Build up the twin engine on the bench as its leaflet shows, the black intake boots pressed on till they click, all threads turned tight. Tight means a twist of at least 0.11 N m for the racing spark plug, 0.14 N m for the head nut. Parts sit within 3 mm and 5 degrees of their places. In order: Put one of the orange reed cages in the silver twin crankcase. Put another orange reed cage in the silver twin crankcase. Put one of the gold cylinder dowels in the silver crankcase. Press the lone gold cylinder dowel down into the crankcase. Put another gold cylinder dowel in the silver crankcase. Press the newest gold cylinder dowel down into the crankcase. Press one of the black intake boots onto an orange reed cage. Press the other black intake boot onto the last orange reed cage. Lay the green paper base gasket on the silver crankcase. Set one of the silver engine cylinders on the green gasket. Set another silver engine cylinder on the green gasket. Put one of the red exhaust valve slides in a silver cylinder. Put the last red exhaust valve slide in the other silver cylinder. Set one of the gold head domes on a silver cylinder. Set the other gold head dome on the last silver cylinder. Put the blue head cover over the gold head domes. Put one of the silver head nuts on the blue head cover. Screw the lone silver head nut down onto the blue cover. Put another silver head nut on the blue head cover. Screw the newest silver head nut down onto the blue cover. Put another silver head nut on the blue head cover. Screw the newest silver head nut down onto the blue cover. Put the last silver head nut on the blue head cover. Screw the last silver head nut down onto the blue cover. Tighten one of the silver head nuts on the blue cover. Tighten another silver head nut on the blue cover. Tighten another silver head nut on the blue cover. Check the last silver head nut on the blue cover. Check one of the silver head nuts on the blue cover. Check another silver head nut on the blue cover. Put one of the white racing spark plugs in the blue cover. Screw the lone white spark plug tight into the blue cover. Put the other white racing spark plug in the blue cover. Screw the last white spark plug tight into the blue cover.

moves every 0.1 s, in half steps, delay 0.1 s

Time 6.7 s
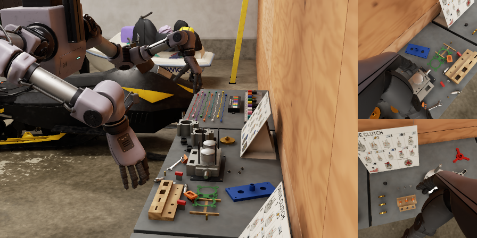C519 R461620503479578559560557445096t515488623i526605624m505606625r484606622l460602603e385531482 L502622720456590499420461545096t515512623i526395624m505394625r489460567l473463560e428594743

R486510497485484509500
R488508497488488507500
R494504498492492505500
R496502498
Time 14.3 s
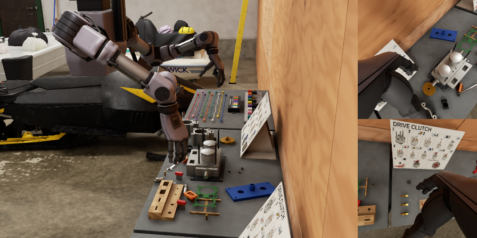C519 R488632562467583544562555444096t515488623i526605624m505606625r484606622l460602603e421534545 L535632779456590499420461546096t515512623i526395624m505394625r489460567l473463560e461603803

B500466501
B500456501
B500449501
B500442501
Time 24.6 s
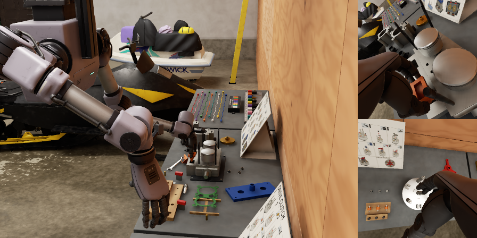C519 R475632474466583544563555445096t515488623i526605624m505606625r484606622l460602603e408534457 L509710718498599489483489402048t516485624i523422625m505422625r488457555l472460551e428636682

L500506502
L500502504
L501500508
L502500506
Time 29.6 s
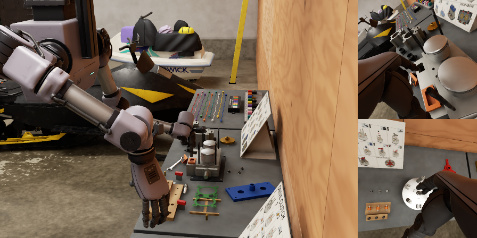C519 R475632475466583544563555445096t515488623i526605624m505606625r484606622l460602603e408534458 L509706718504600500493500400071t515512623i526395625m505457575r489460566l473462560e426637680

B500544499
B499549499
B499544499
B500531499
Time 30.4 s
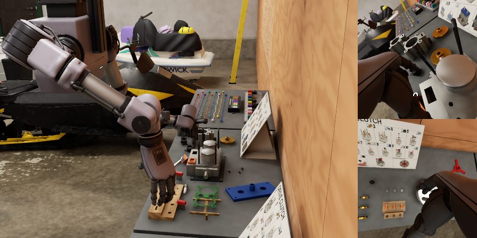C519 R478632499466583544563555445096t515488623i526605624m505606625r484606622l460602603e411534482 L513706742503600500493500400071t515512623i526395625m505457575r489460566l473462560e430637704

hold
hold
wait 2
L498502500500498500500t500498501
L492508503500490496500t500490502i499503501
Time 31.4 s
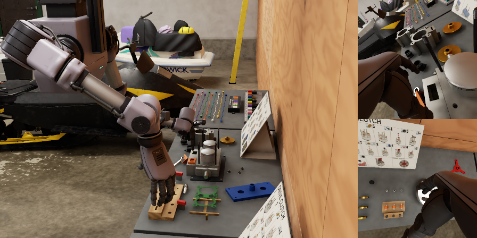C519 R478632499466583544563555445096t515488623i526605624m505606625r484606622l460602603e411534482 L508710744510599501512500401052t515498625i525405626m505457575r489460566l473462560e429638704

L457538513503452484500t500498500i499510500
L467528511501462488500t500497500i500504500
L477520508501472492500i500503500
L488510505t501492500i500506500m500500499r500500499
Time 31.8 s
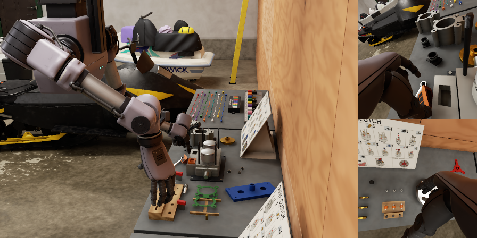C519 R478632499466583544563555445096t515488623i526605624m505606625r484606622l460602603e411534482 L501716746520598506542498409042t515493625i524414626m505457575r489460566l473462560e428638702

L496504500t500501500i500501500
L500500500500500500500t500500499i500503500
Lt499503500i500498500
Lt500501500r500500501
Lm500500501
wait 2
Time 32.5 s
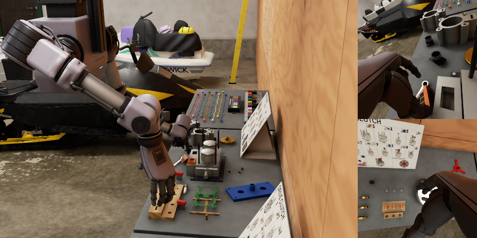C519 R478632499466583544563555445096t515488623i526605624m505606625r484606622l460602603e411534482 L500717747520598508545498411040t515492625i524416626m505457575r489460566l473462560e428638702

L500500498
hold
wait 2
L502508500498506502500
L502516502496510506500
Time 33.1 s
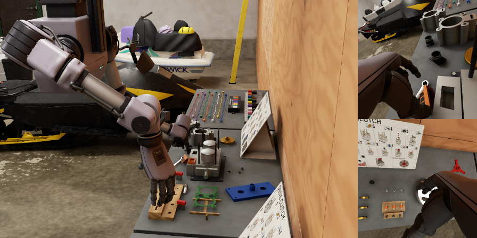C519 R478632499466583544563555445096t515488623i526605624m505606625r484606622l460602603e411534482 L500717747520598508545498411040t515492625i524416626m505457575r489460566l473462560e428638702

L504522504497512508500
L504522504496512506500
L502526502498508502500
L500526500500504500500i500501500
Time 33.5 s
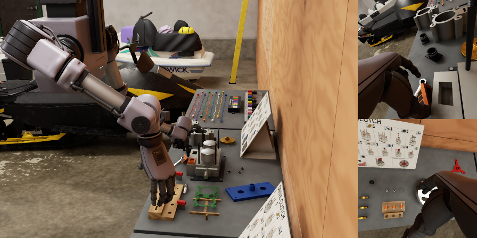C519 R478632499466583544563555445096t515488623i526605624m505606625r484606622l460602603e411534482 L500722747516599504538497407040t515491625i524416626m505457575r489460566l473462560e431638701

L502524500t500496500i500505500
L502522502t500493500i499508500
L500514500t500490500i499510500
Lt500491500i500505500
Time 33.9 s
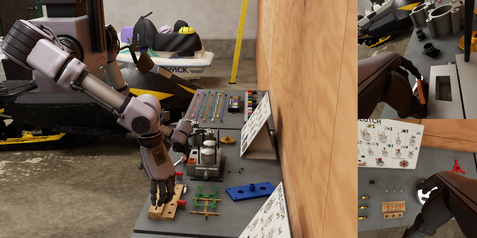C519 R478632499466583544563555445096t515488623i526605624m505606625r484606622l460602603e411534482 L500727747516599503536497407035t515489625i523421626m505457575r489460566l473462560e435638699

Lt501497500i500506499m500500499r500500499
Lt502487498i499517496m500500497r500500497l500500498
Lt502476495i498527493
L500502500t502472494i498527492m500500497r500500497l500500497
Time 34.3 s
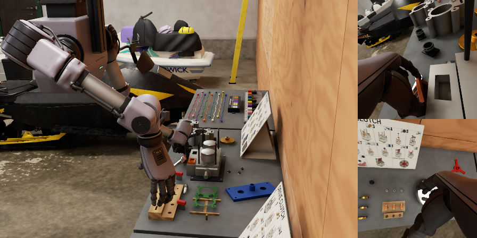C519 R478632499466583544563555445096t515488623i526605624m505606625r484606622l460602603e411534482 L500727747516599503536497407032t515487625i523423626m505457574r489460565l473462559e435638699

Lt503470493i498529492m500500497r500500497
Lm500500497r500500497l500500498
L498498500m500500497r500500497l500500498
L496478500m500500497r500500497l500500498
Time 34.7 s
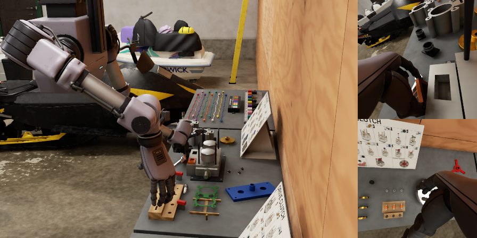C519 R478632499466583544563555445096t515488623i526605624m505606625r484606622l460602603e411534482 L500728747516599503536497407030t513486624i523424625m505457570r489460561l473462556e435638699

L494456502
L494438502500502498500t506472494m500500497r500499497l500499498
L496430502502506496500
L496434500503510492500m500500497l500499498
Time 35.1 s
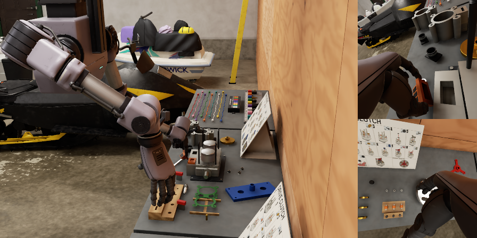C519 R478632499466583544563555445096t515488623i526605624m505606625r484606622l460602603e411534482 L499719747517599503535497407030t513485624i523424626m505457566r488459558l473462554e428638703

L498440500503512490500m500499498r500499499l500499498
L498468500502508494500
L500490500
hold
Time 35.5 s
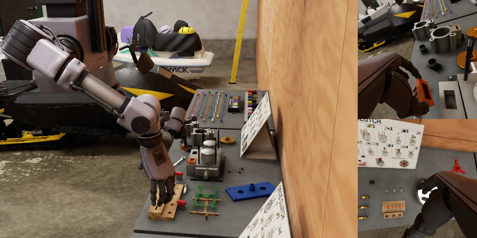C519 R478632499466583544563555445096t515488623i526605624m505606625r484606622l460602603e411534482 L499708747522597504529497404031t514486624i523424626m505456563r488458556l472461551e418636709

hold
hold
B496507500
B490518500
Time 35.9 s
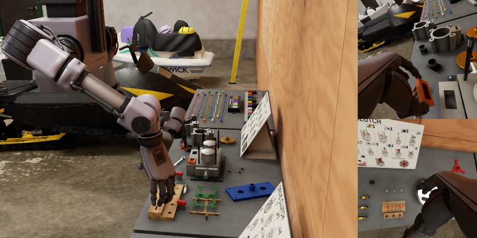C519 R478632499466583544563555445096t515488623i526605624m505606625r484606622l460602603e411534482 L499708747522597504529497404031t514486624i523424626m505456563r488458556l472461551e418636709

L498498506 B484532499
B479543499
B475550498
Lt506471493i497530491m500499499r500499499l500499500 B473553498
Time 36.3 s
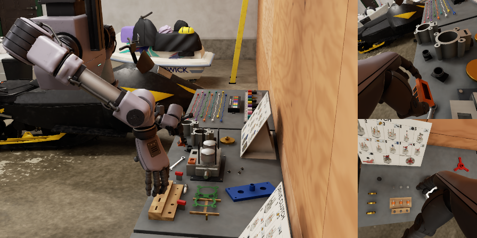C519 R472632517466583544563555445096t515488623i526605624m505606625r484606622l460602603e405534500 L494708765522597504528497404031t514486624i523424626m505456563r488458556l472461551e412636727

B472553499
B475547499
B480539499
B486529499
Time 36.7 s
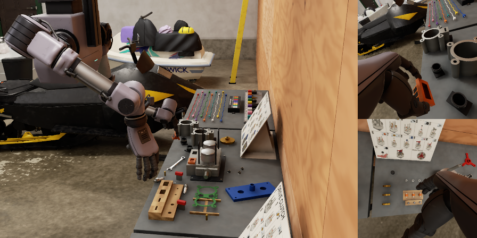C519 R464632537466583544563555444096t515488623i526605624m505606625r484606622l460602603e399534518 L487708785522597504528497404031t515486624i523424626m505455562r488457555l472460551e407636745

B492516500
hold
hold
hold
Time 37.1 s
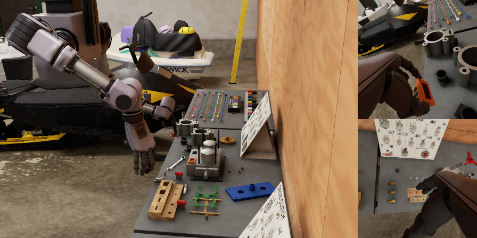C519 R462632543466583544563555444096t515488623i526605624m505606625r484606622l460602603e396534527 L485708791522597504528497404031t515486624i523424626m505455562r488457555l472460551e404636754

hold
hold
hold
L509470483500502498500
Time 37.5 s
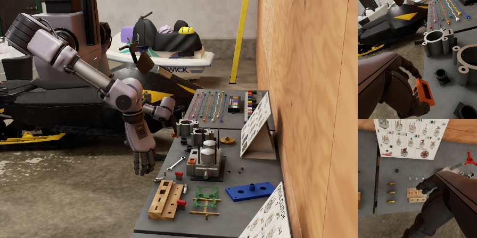C519 R463632543466583544563555444096t515488623i526605624m505606625r484606622l460602603e396534526 L486708791522597504528497404031t515486624i523424626m505455562r488457555l472460551e404636754

L515438467502506496500
L523414454502508494500
L526400446501508490500
L529390440503510484500
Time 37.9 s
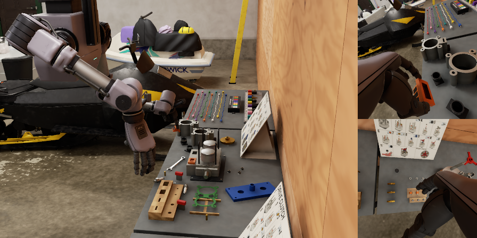C519 R463632543466583544563555444096t515488623i526605624m505606625r484606622l460602603e396534526 L489694784526596504524497403031t515486624i523424626m505455562r488457555l472460551e402636754

L527390440502510480500
L527388438502510474500
L527388440504510468500
L525392440503512458500
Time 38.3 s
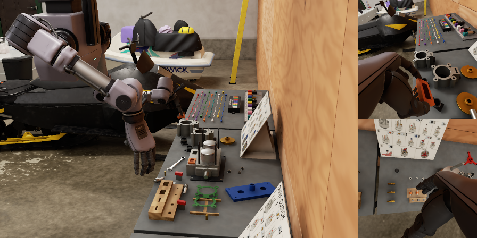C519 R463632543466583544563555444096t515488623i526605624m505606625r484606622l460602603e396534526 L496669771543590503516496401031t515486624i523424626m505455562r488457555l472460551e399637752

L524396442500514450500
L523394440499516438500
L523396440497516430500
L524404444494514428500
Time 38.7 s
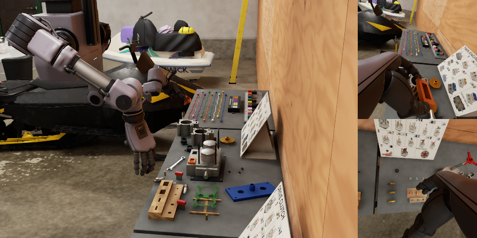C519 R463632543466583544563555444096t515488623i526605624m505606625r484606622l460602603e396534526 L502646758574567498504493400031t515486624i523424626m505455562r488457555l472460551e393639745

L524408448492514426500
L521426456491512436500
L515446467492510448500
L511472481494506470500
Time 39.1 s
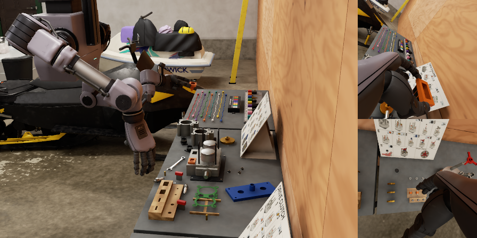C519 R463632543466583544563555444096t515488623i526605624m505606625r484606622l460602603e396534526 L508627748596525488491489401031t515486624i523424626m505455562r488457555l472460551e385639739

L503492492
hold
L500500500
hold
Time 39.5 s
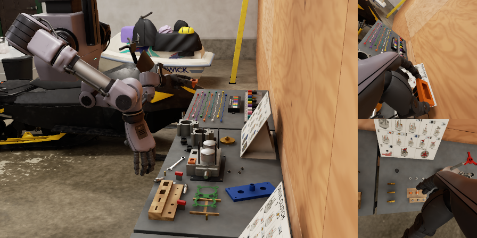C519 R463632543466583544563555444096t515488623i526605624m505606625r484606622l460602603e396534526 L508624746598517486488488401031t515486624i523424626m505455562r488457555l472460551e384639738

R498494500500500502500 L500500500500500498500
R496486498498500504500
R496470496496498506500
R500452494495498508500
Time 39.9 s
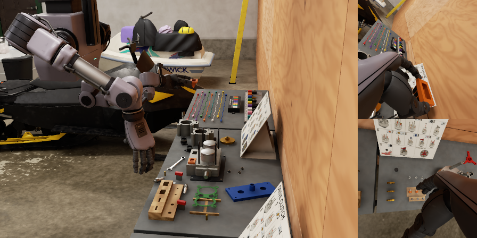C519 R462630543465583544562555444096t515488623i526605624m505606625r484606622l460602603e395534526 L508624746598516486488488401031t515486624i523424626m505455562r488457555l472460551e383639738

R501428490494498506500
R503412490492498505500
R503394488490498503500
R501384488490500501500
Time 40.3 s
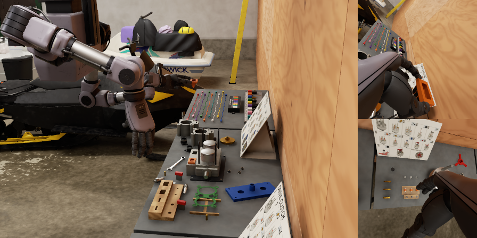C519 R462613540461584538560555442096t515488623i526605624m505606625r484606622l460602603e393528528 L508624746598516486488488402031t515486624i523424626m505455562r488457555l472460551e383639738

R495378490490500499500
R489378491492500499500
R485392493492502499500
R482406495494502496500
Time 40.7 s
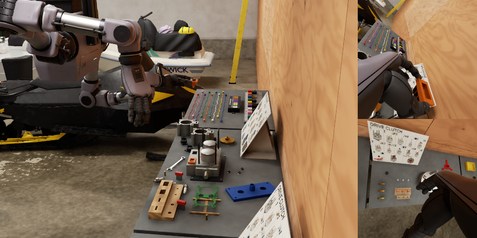C519 R461585538463587532560549437096t515488623i526605624m505606625r484606622l460602603e383519532 L508624746598516486488488402031t515486624i523424626m505455562r488457555l472460551e383639739

R484430497496502496500
R488452499
R494478500498500500500
hold
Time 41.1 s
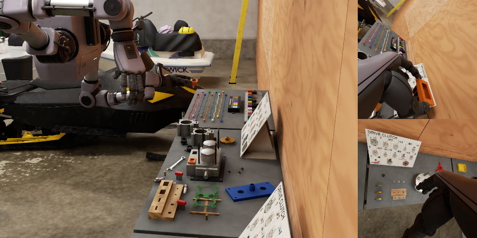C519 R458574537465589530561546435096t515488623i526605624m505606625r484606622l460602603e379517533 L508624746598516486488488402031t515486624i523424626m505455562r488457555l472460551e383639738

hold
hold
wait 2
R500504500 L500504500
R500510500e500510500 L500510500e500510502
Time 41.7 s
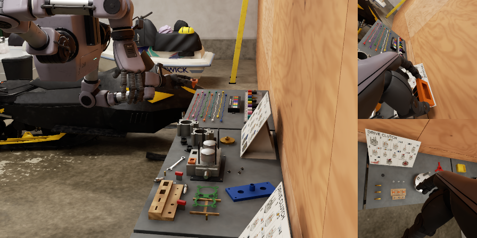C519 R458574537465589529561546435096t515488623i526605624m505606625r484606622l460602603e379516533 L508624746598516486488488401031t515486624i523424626m505455562r488457555l472460551e383639738

R500518500e500518500 L500518500e500520502
R500526500e500526502 L500524500e502528502
R500532500e500532500 L500530500e502534500
R500538500e500538500 L500538500e500538500
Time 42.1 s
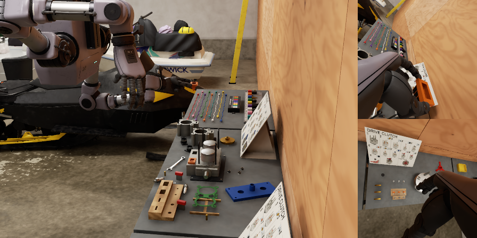C519 R458579537465589529561546435096t515488623i526605624m505606625r484606622l460602603e379520533 L508629746598516486488488402031t515486624i523424626m505455562r488457555l472460551e383642738

R500544500e500544498 L500546500e498540502
R500552500e500548496 L500552500e496540502
R500548500e500546498 L500548500e498540502
R500544500e500544500 L500544500e500542500
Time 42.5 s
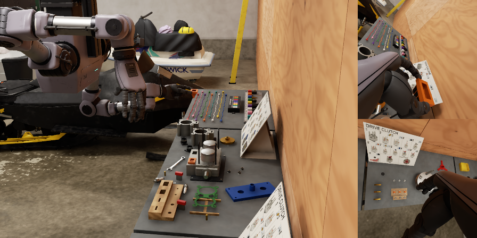C519 R458590537465589530561546435096t515488623i526605624m505606625r484606622l460602603e379532532 L508640746598516486488488402031t515486624i523424626m505455562r488457555l472460551e383653739

R500540500e500542500 L500542500e500542500
R500542500e500540500 L500540500e500542500
R500542500e500540500 L500540500e500540502
R500540500e500540500 L500540500e500540502
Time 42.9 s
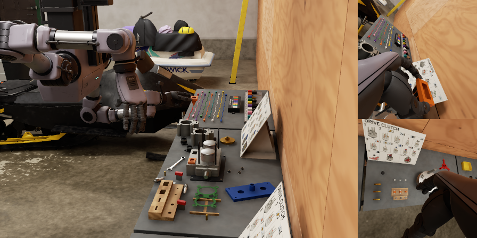C519 R458598537465589529561546435096t515488623i526605624m505606625r484606622l460602603e379539532 L508648746598516486488488401031t515486624i523424626m505455562r488457555l472460551e383660739

R500540500e500542500 L500542500e500542502
R500540500e500540502 L500540500e500542500
R500538500e500538502 L500538500e500540500
R500540500e500540500 L500540500e500540500
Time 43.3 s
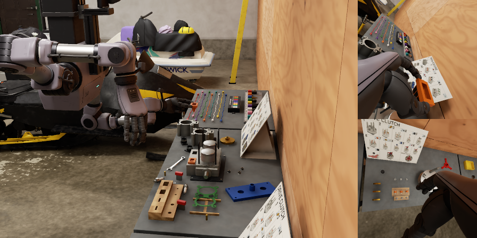C519 R458607537465589529561546435096t515488623i526605624m505606625r484606622l460602603e379547532 L508657746598516486488488401031t515486624i523424626m505455562r488457555l472460551e383669739

R500542500e500542500 L500542500e500542500
R500540500e500540500 L500540500e500542500
R500540500e500540500 L500540500e500542500
R500538500e500540500 L500538500e500540500
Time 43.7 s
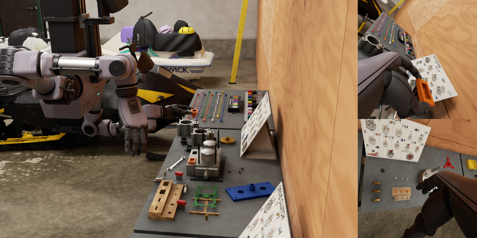C519 R458615537465589530561546435096t515488623i526605624m505606625r484606622l460602603e379556532 L508665746598516486488488401031t515486624i523424626m505455562r488457555l472460551e383677739

R500540500e500540500 L500540500e500542500
R500542500e500542500 L500542500e500540502
R500544500e500542500 L500544500e500542502
R500546500e500544500 L500544500e500542500
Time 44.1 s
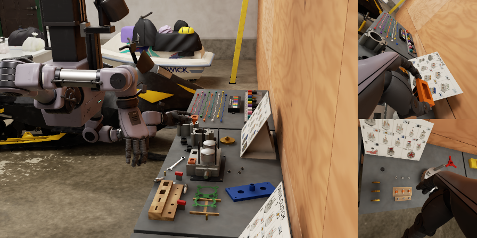C519 R458624537465589529561546435096t515488623i526605624m505606625r484606622l460602603e379565532 L508674746598516486488488402031t515486624i523424626m505455562r488457555l472460551e383686739

R500540500e500540500 L500540500e500540500
R500540500e500540500 L500540500e500540500
R500536500e500536502 L500536500e500540500
R500540500e500540500 L500540500e500542500
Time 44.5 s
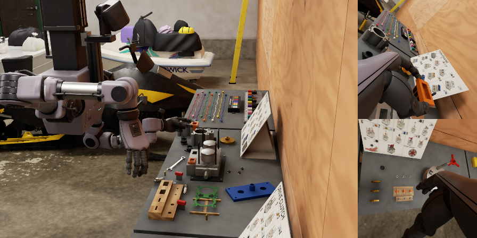C519 R458633537465589529561546435096t515488623i526605624m505606625r484606622l460602603e379574532 L508683746598516486488488401031t515486624i523424626m505455562r488457555l472460551e383695739

R500542500e500542500 L500542500e500542500
R500540500e500542500 L500542500e500542500
R500542500e500542500 L500542500e500542502
R500540500e500540500 L500540500e500542500
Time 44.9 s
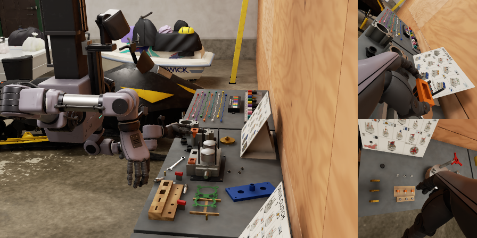C519 R458642537465589530561546435096t515488623i526605624m505606625r484606622l460602603e379582532 L508692746598516486488488401031t515486624i523424626m505455562r488457555l472460551e383704739

R500540500e500540500 L500540500e500542500
R500540500e500540500 L500540500e500542500
R500542500e500542500 L500542500t504471494e500542500
R500540500e500540500 L500540500e500540500
